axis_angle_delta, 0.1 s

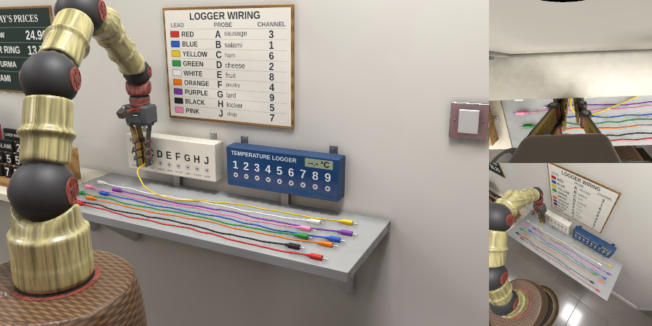R 632 253 95, 1 0 -100, -1 -100 0, 11. Base. Camera -636 -837 549, 83 48 -28, 49 -87 -3

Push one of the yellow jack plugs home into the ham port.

position: 1.1 0.0 0.3; rotation: 0.17 -0.98 0.04 0.5; gripper: 0.0
base: 0.0 0.0 0.0
